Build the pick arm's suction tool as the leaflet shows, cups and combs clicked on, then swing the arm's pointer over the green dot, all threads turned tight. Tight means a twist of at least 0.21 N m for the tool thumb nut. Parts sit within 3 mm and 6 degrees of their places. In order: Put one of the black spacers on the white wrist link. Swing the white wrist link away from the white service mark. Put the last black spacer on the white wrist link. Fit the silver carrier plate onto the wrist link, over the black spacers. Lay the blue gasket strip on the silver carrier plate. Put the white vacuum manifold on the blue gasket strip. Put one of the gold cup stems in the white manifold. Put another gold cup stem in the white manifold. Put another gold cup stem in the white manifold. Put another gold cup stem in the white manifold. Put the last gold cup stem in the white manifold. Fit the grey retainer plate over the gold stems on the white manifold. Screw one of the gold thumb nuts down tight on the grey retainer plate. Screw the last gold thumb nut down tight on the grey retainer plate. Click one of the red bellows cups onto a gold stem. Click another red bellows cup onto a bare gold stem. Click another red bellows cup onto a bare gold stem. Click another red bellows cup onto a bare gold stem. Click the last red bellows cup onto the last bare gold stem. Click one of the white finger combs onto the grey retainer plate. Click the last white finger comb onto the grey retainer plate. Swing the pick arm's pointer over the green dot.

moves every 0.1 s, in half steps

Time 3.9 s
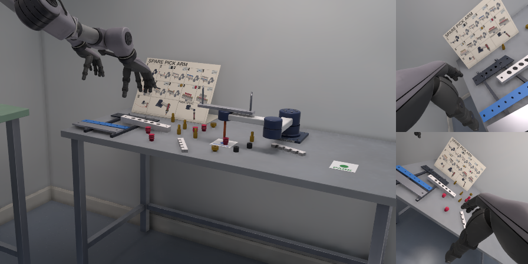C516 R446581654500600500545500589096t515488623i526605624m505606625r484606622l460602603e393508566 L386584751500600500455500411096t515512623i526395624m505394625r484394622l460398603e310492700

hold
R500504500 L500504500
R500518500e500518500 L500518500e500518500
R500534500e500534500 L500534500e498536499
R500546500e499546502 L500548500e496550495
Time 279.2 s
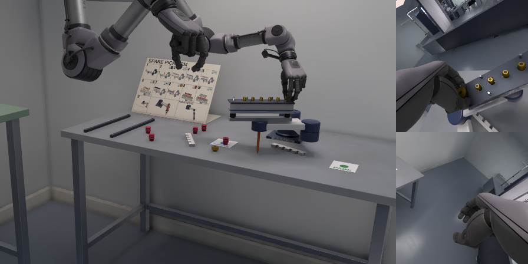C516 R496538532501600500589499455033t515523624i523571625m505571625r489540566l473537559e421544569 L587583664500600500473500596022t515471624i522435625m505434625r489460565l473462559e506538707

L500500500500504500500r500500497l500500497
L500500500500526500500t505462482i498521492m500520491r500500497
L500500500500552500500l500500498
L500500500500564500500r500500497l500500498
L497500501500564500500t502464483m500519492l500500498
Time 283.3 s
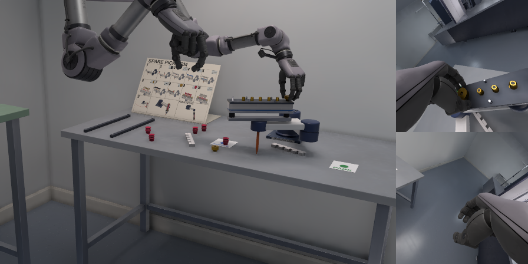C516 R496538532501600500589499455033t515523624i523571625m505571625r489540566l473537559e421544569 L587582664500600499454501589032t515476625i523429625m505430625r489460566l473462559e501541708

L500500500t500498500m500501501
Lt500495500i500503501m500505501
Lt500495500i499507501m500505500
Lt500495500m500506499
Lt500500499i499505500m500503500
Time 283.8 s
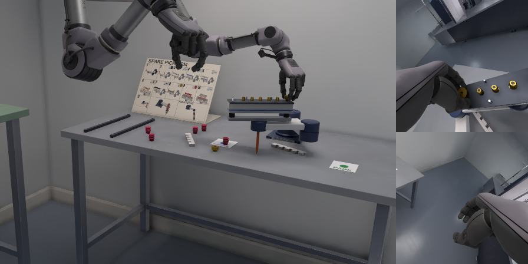C516 R496538532501600500589499455033t515523624i523571625m505571625r489540566l473537559e421544569 L587582664500600499454501589023t515473624i522436626m505435626r489460566l473462559e501541708

Lt500493498i500505498m500504498
Lt502477492i499512496m500511495r500499498l500500498
Lt504463484i499518493m500518491r500500497
L501498503500502500500t505460481i498520492m500520491r500500497l500500497
L502498501501512498500r500500497
L502498501501524498500r500500497l500500498
L502500501500542500500t503464483m500519491r500500497l500500498
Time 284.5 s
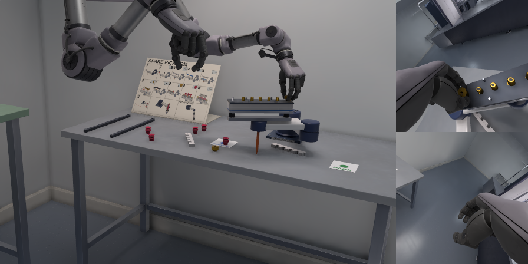C516 R496538532501600500589500455033t515523624i523571625m505571625r489540566l473537559e421544569 L587582664501600500460500591018t516469624i522437625m505436625r489460562l473462556e502540708

L501500503502556501500t502467485i499518493m500517492r500500497l500500498
L499500502500548500500t499469487i499517494m500515493r500499497l500499498
L497500501499534502500t495471488m500513494l500499498
L497498501501524503500t493473489i499517494r500499498l500499498
L499500502500514500500t492474490i499516495m500511495r500499498l500499498
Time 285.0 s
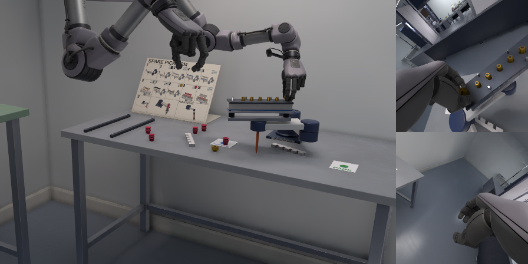C516 R496538532501600500589499455033t515523624i523571625m505571625r489540566l473537559e421544569 L587582664500600500498500600018t522469624i522436625m505437625r488459557l473461553e511534705

L500500500500508500500t491475490
Lr500498499l500499499
Lt490475490
hold
Lt490473489i499517494
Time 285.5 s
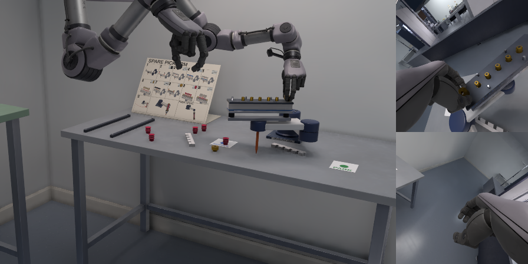C516 R496538532501600500589499455033t515523624i523571625m505571625r489540566l473537559e421544569 L587582664500600500500500600018t521469624i522436626m505437625r488457556l472460551e512534705

hold
L500500500500504500500t489473489
L500498500500514500500
L502498501500526500500
L503500499500526500500m500514494
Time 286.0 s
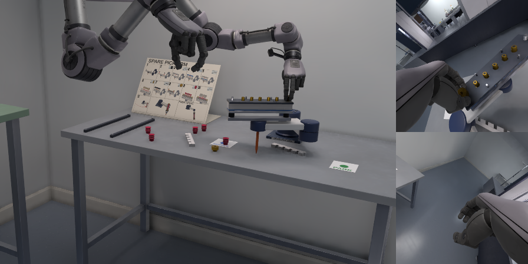C516 R496538532501600500589500455033t515523624i523571625m505571625r489540566l473537559e421544569 L586582664500600500509500600019t517470624i522436625m505436625r488457556l472460551e514532704

L503498499501518498500
L503498499501512498500
L503500499500508500500t492472488
hold
hold
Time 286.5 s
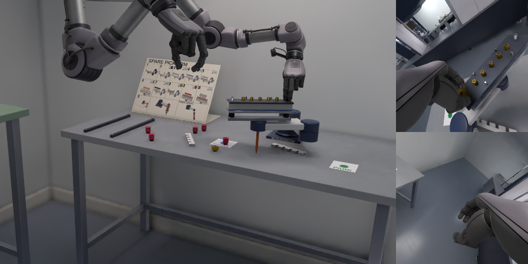C516 R496538532501600500589500455033t515523624i523571625m505571625r489540566l473537559e421544569 L586582665500600500517500599019t517470624i522436625m505436625r488457556l472460551e515531703

hold
L503498499500516500500
L503498499500528500500t491471488m500515494
L504498500500526500500
L503498499500518500500t490471488i499515495m500516493
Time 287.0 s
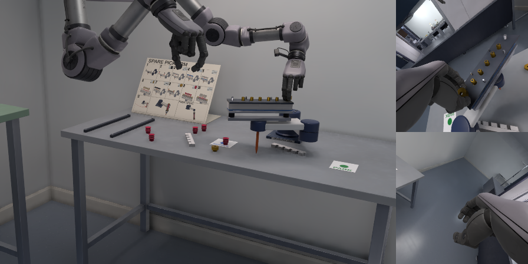C516 R496538532501600500589500455033t515523624i523571625m505571625r489540566l473537559e421544569 L586582665499600500530500595019t517470624i522437625m505435626r488457556l472460551e519528700

L504498498501512498500t490472488i499515495m500516493
L503500499500510500500t494472488
Lt503475491m500514494
Lt504476492i499515495
Lm500513494
Lt504477492
Li499514495m500512495
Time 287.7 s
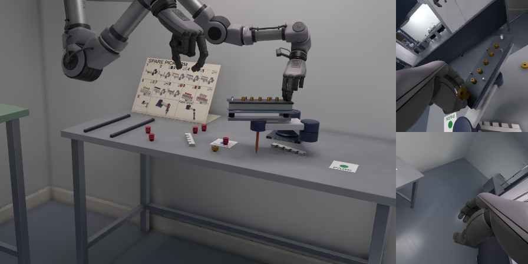C516 R496538532501600500589499455033t515523624i523571625m505571625r489540566l473537559e421544569 L587582665500600500535500594019t508470623i522436626m505436625r488457556l472460551e520526699

hold
Lt503481494i499511496m500509496
Lt501494499i500504499m500503499
Lt500501500i500500501m500499500
Li500500501
Lt499501500i500500499
Li500500499m500499500
Lt499503499i500498499m500497499
Lt502506500i501495500m500494500r500501503l500501502
